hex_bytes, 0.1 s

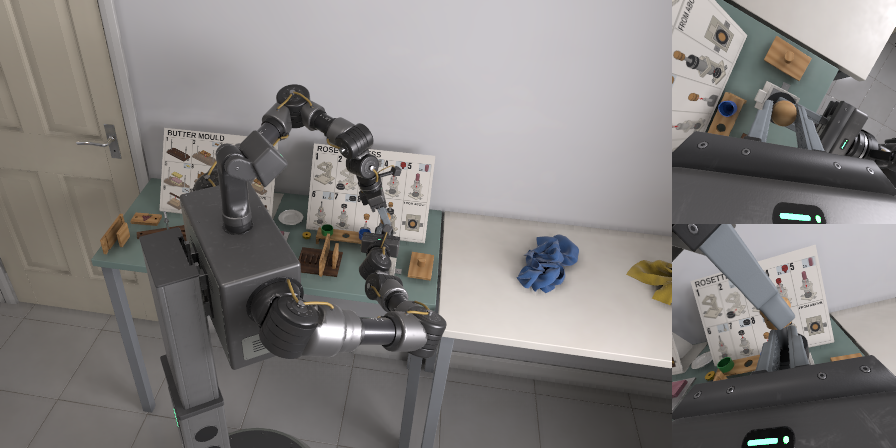R 169 1191 1516, 20 9 98, 98 0 -20, 13. L 168 1148 1515, 38 92 3, 8 0 -100, 32. Base. Camera 1368, 1 61 79, 100 -1 0

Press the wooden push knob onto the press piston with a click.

800800800800800800FFF800800800800800800CD8800800800
